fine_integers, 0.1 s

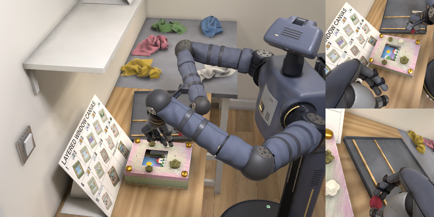R 422 -154 93, 1 0 -100, 45 -89 1, 21, tips 15 29 124, 23 64 125, 7 65 126, -10 43 56, -22 42 51. L 530 191 345, -36 14 -92, -45 84 30, 4, tips 15 -37 125, 24 -56 125, 6 -56 125, -10 -40 67, -22 -39 60. Base. Camera 664 1133 1165, -10 -80 -59, -99 14 -2
42191,-15372,9283,30532,7213,80,2055,1523,2900,12443,2341,6427,12491,658,6481,12583,-1031,4308,5647,-2208,4184,5136,52961,19122,34474,7312,-27067,-3365,428,1532,-3689,12476,2415,-5634,12512,633,-5601,12495,-985,-4016,6657,-2163,-3914,5979,0,0,0

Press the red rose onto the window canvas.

44395,-9290,10568,30251,8413,-52,562,1571,3843,12228,2342,6021,12390,643,5885,12386,-1042,4333,5620,-2174,4184,5130,52922,19150,34525,7306,-27062,-3346,417,1527,-3709,12471,2402,-5682,12546,631,-5584,12512,-985,-4016,6665,-2146,-3915,5987,0,-1,3
